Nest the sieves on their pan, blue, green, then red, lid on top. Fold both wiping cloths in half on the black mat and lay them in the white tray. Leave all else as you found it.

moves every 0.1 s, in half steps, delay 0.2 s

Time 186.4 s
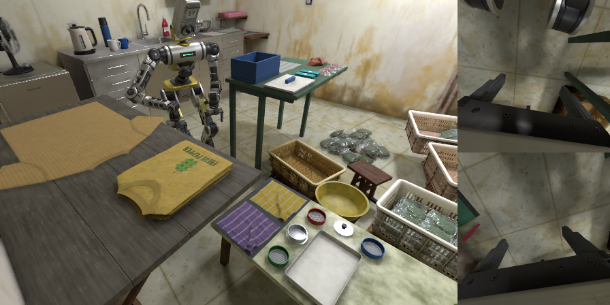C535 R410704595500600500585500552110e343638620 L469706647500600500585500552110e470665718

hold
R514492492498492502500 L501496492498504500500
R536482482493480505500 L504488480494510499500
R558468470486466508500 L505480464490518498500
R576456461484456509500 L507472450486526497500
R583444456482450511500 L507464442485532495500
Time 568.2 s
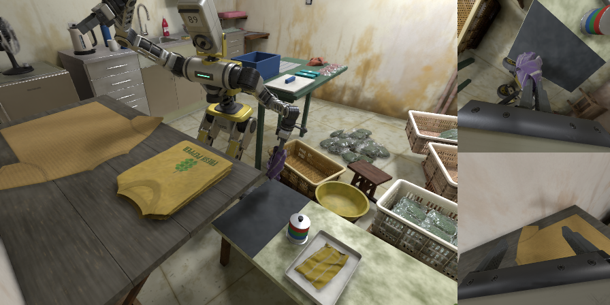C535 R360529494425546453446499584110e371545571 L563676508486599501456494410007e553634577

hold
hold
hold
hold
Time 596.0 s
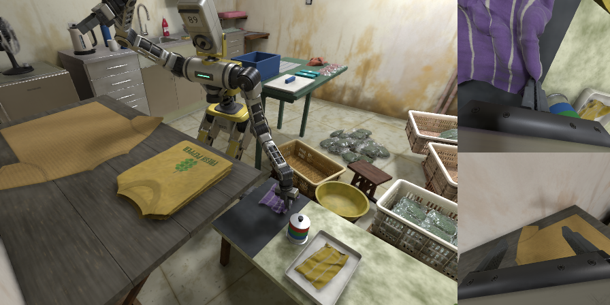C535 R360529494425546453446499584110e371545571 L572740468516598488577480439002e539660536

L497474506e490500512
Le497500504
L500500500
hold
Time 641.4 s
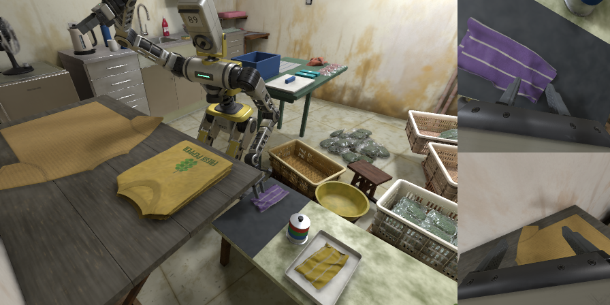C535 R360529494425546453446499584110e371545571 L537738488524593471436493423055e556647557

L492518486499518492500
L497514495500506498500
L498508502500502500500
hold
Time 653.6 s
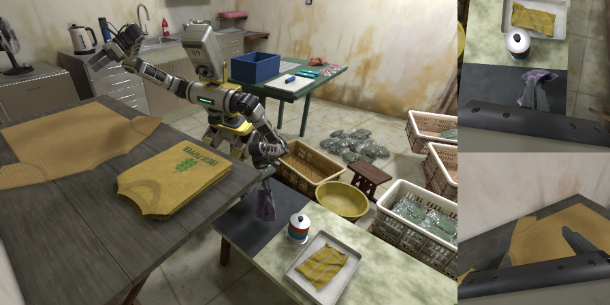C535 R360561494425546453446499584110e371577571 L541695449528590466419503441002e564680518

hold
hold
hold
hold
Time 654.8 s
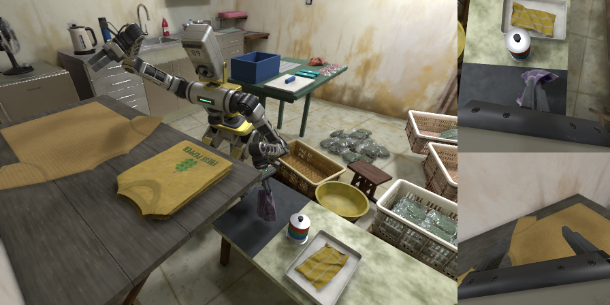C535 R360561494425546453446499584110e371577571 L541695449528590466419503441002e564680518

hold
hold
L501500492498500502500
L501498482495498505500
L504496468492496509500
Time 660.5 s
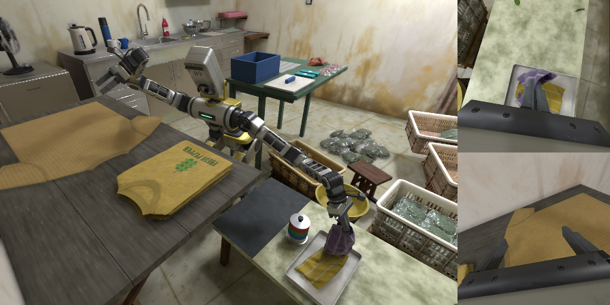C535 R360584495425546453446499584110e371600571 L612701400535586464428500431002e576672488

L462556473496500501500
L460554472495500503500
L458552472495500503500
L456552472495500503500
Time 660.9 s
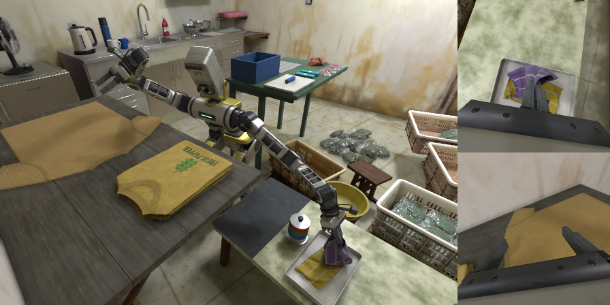C535 R360584495425546453446499584110e371600571 L605713394534586462428498431002e572675485

L458552472495500505500
L460552472495500505500
L462552475493500505500
L464550477493500505500
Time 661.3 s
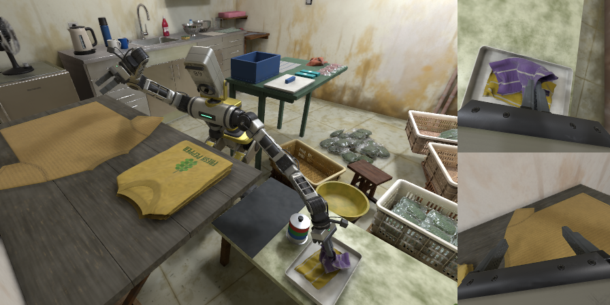C535 R360584495425546453446499584110e371600571 L596724388531586459428493431002e566679482

L465550479495500505500
L467550482495500505500
L472544485495500503500
L478540488
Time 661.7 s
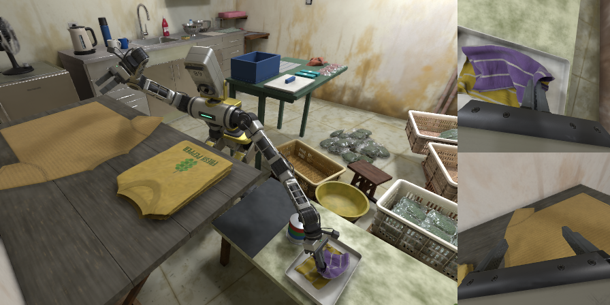C535 R360584495425546453446499584110e371600571 L588735383528585455429487431002e559682479

L484536489
L487532492
L493518495
hold
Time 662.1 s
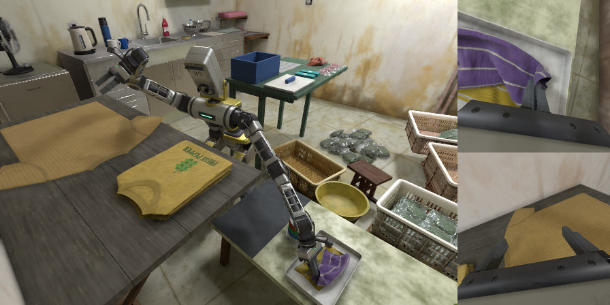C535 R360584494425546453446499584110e371600571 L584744380527584454429485431002e553683475

hold
L500500500500500502500
hold
hold
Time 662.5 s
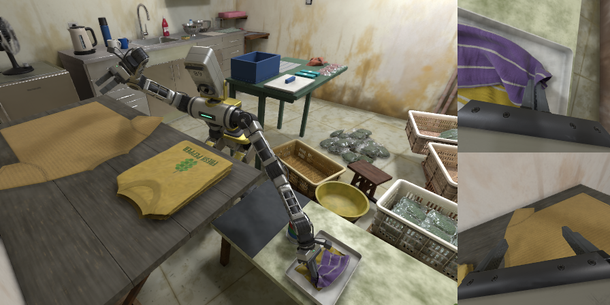C535 R360584495425546453446499584110e371600571 L583745380527584454429485431002e552683474

L505484495491500502500
L509470485485498503500
L510466477479496504500
L509472473477496504500
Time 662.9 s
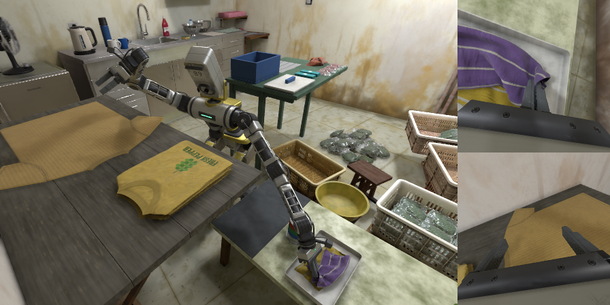C535 R360584494425546453446499584110e371600571 L584743379526583450429481432002e553683475

L505496474480496500500
L500520478486496497500
L493532480491498494500
L493528484493498495500
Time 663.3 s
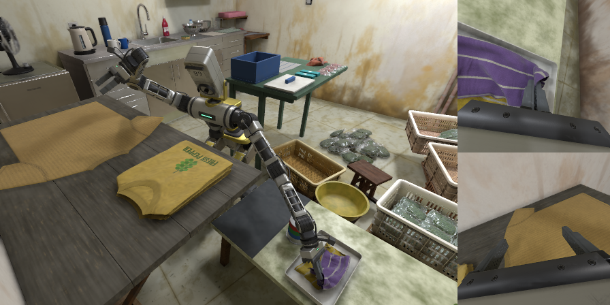C535 R360584495425546453446499584110e371600571 L585739374526576440431471433002e554684476

L496516491
hold
L500500500
hold
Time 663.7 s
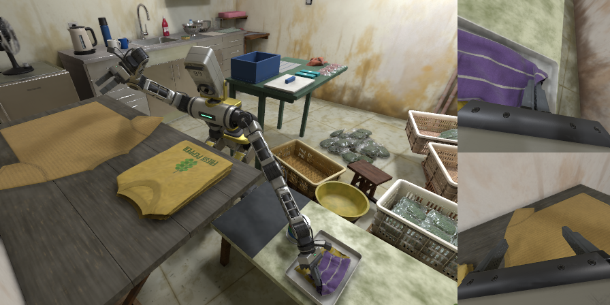C535 R360584494425546453446499584110e371600571 L584745371529572437431470434002e548681471

hold
L498504500
L498510502500500500514
L496510501
L496504499500500500517
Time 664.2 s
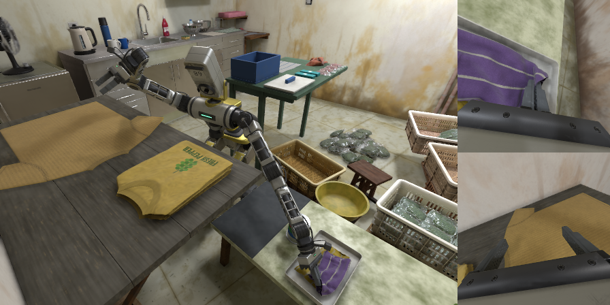C535 R360584495425546453446499584110e371600571 L584745371529572437431470434002e548681470

L496500497
L495500495
L494488499
L493470505
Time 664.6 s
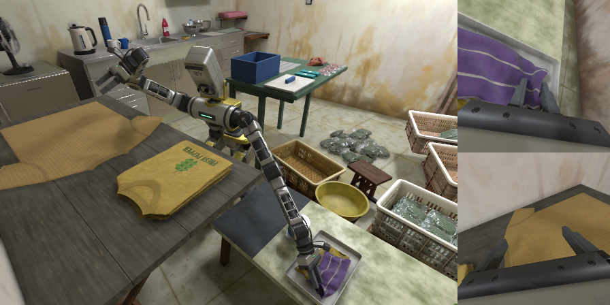C535 R360584495425546453446499584110e371600571 L583746371529572437431470434028e547680469

L493458515502500500511
L492444523508502501500e537526543
L496432534516502501519
L502422545524504502500
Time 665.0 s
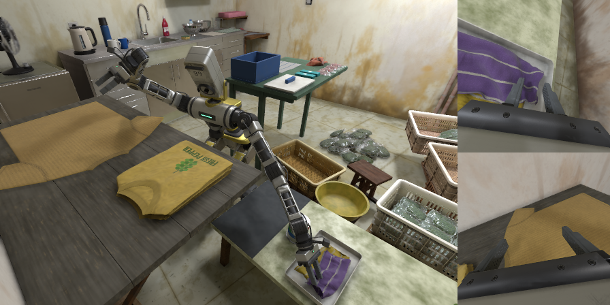C535 R360584494425546453446499584110e371600571 L582741372529572437431470434039e551685475

L504420554530506503517
L506424554532506504500
L507434548530506505505
L506454532520504504500
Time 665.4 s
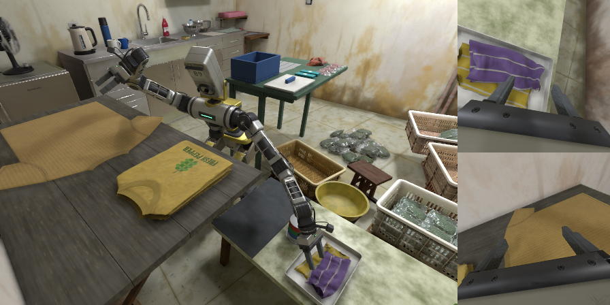C535 R360584495425546453446499584110e371600571 L581725381527582449430480432075e561685481

L503474517512502502500
L501490508
L502496502
hold
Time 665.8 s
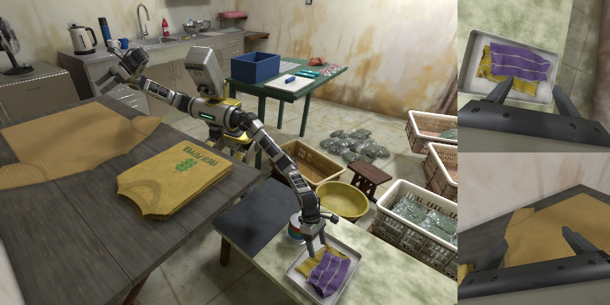C535 R360584494425546453446499584110e371600571 L583715389523590462428490431080e565679481

hold
L490502500494494499500
L477504502486486497500
L462508505480480496500
L456508506476478498500
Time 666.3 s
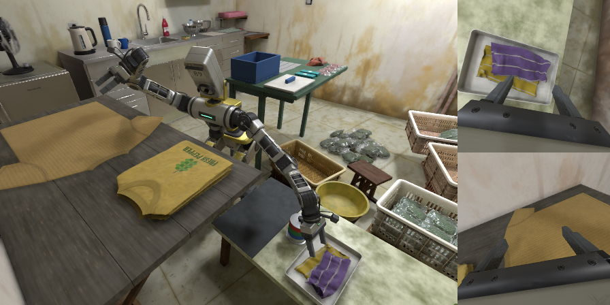C535 R360584494425546453446499584110e371600571 L583714389523589462429489431080e565680481

L454508508474476497500e476550528
L454510508472474497500
L452512507472474497500
L452514507472476497500
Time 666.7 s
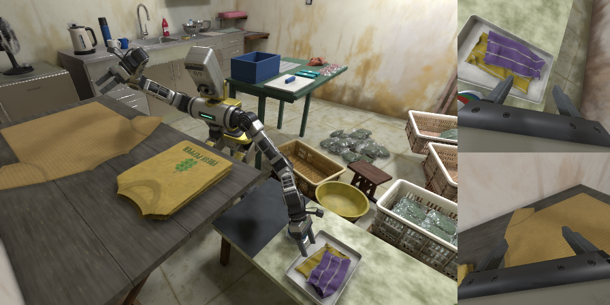C535 R360584495425546453446499584110e371600571 L574716390532582452439479423080e562689487

L450518507472478497500
L452520507470478498500
L452522507469478500500
L451526509469480500500
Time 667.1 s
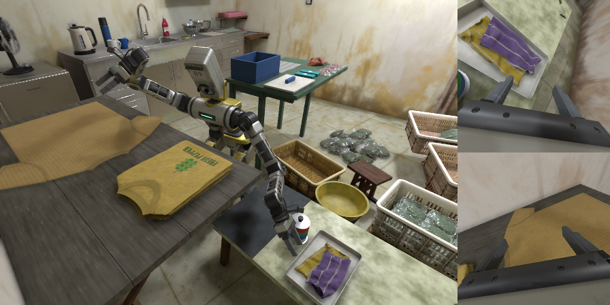C535 R360584495425546453446499584110e371600571 L564718392543570443453463419080e555698492

L451528509467482500500
L453530510467482500500
L456530508469482500500
L458524508472484499500
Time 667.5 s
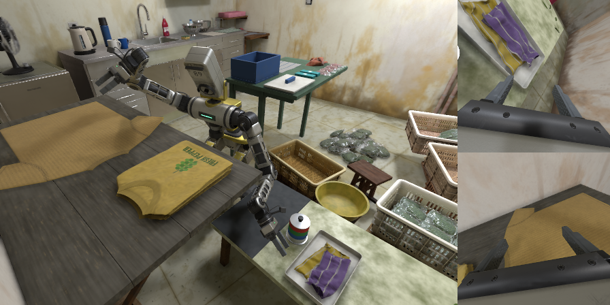C535 R360584495425546453446499584110e371600571 L552724394554554435467443425080e546706497

L468516506480488500500
L481510505488494500500
hold
L498502500498498500500
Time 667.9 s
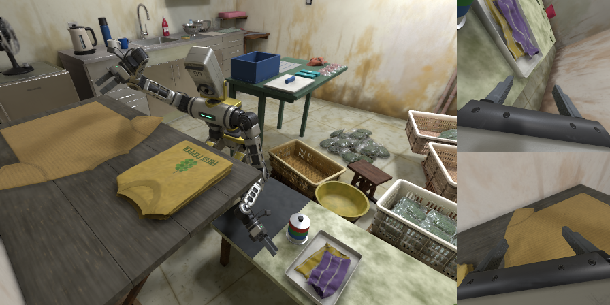C535 R360584494425546453446499584110e371600571 L543729396561541432475429434080e537710500

hold
hold
hold
hold
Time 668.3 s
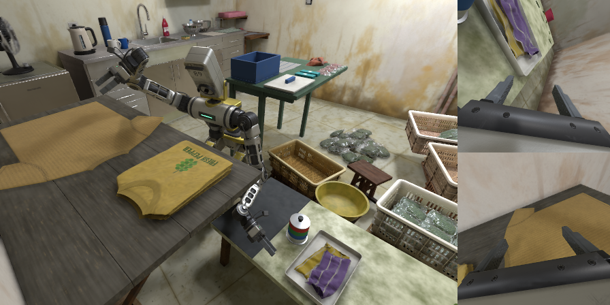C535 R360584494425546453446499584110e371600571 L542730396563538432476427436080e535710500

hold
hold
hold
hold
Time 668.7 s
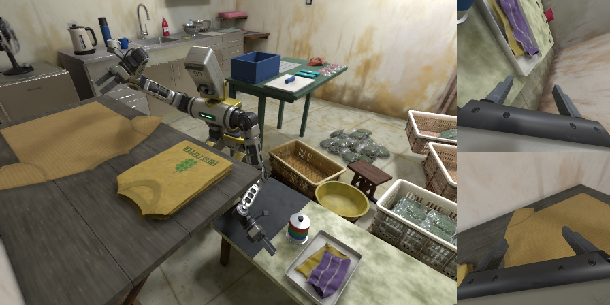C535 R360584495425546453446499584110e371600571 L542730396563538432476427436080e535710500

hold
hold
hold
hold
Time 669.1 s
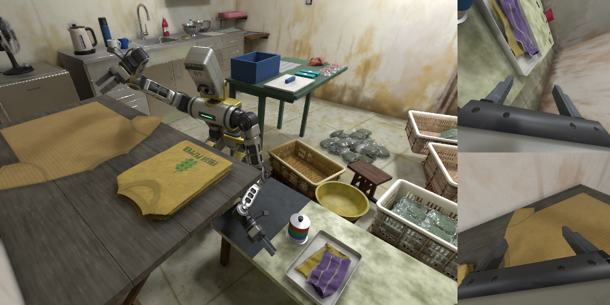C535 R360584495425546453446499584110e371600571 L542730396563538432476427436080e535710500

done
